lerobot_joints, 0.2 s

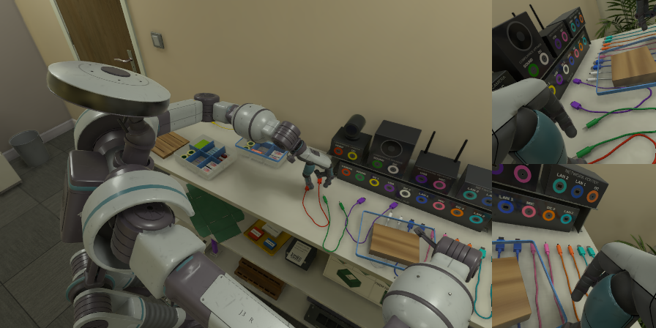R joints 91 66 -67 84 71 -49 28, 835 -506 75, 2 14 -99, 100 -9 1, 19, tips 21 30 153, 23 86 155, 8 54 93. L joints 97 36 -77 113 46 -66 58, 714 -47 106, 1 -14 -99, -92 39 -7, 20, tips 22 -30 153, 23 -86 155, 9 -54 93. Torso joints 430. Base. Camera 119 -690 943, 31 69 -65, 89 -44 -5
{"right_j1.pos": 90.8, "right_j2.pos": 66.1, "right_j3.pos": -67.0, "right_j4.pos": 84.2, "right_j5.pos": 70.5, "right_j6.pos": -49.3, "right_j7.pos": 27.5, "right_grip.pos": 16, "right_thumb_x.pos": 20.9, "right_thumb_y.pos": 30.3, "right_thumb_z.pos": 152.9, "right_index_x.pos": 22.8, "right_index_y.pos": 86.3, "right_index_z.pos": 154.5, "right_middle_x.pos": 8.5, "right_middle_y.pos": 53.9, "right_middle_z.pos": 92.9, "left_j1.pos": 97.1, "left_j2.pos": 35.7, "left_j3.pos": -77.2, "left_j4.pos": 112.6, "left_j5.pos": 45.6, "left_j6.pos": -66.3, "left_j7.pos": 57.6, "left_grip.pos": 17, "left_thumb_x.pos": 21.5, "left_thumb_y.pos": -30.1, "left_thumb_z.pos": 153.0, "left_index_x.pos": 22.7, "left_index_y.pos": -86.0, "left_index_z.pos": 154.8, "left_middle_x.pos": 8.7, "left_middle_y.pos": -54.3, "left_middle_z.pos": 93.3, "t1.pos": 429.9, "forward.pos": 0.0, "left.pos": 0.0, "turn_left.pos": 0.0}

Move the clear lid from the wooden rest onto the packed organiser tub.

{"right_j1.pos": 90.7, "right_j2.pos": 66.1, "right_j3.pos": -67.1, "right_j4.pos": 84.2, "right_j5.pos": 70.6, "right_j6.pos": -49.2, "right_j7.pos": 27.5, "right_grip.pos": 16, "right_thumb_x.pos": 21.3, "right_thumb_y.pos": 30.6, "right_thumb_z.pos": 152.7, "right_index_x.pos": 22.5, "right_index_y.pos": 86.3, "right_index_z.pos": 154.3, "right_middle_x.pos": 8.4, "right_middle_y.pos": 53.9, "right_middle_z.pos": 93.0, "left_j1.pos": 97.7, "left_j2.pos": 26.9, "left_j3.pos": -77.7, "left_j4.pos": 104.0, "left_j5.pos": 41.4, "left_j6.pos": -70.7, "left_j7.pos": 63.6, "left_grip.pos": 17, "left_thumb_x.pos": 21.3, "left_thumb_y.pos": -30.1, "left_thumb_z.pos": 152.9, "left_index_x.pos": 22.8, "left_index_y.pos": -86.3, "left_index_z.pos": 154.5, "left_middle_x.pos": 8.7, "left_middle_y.pos": -54.3, "left_middle_z.pos": 93.4, "t1.pos": 430.4, "forward.pos": 0.0, "left.pos": 0.0, "turn_left.pos": 0.0}
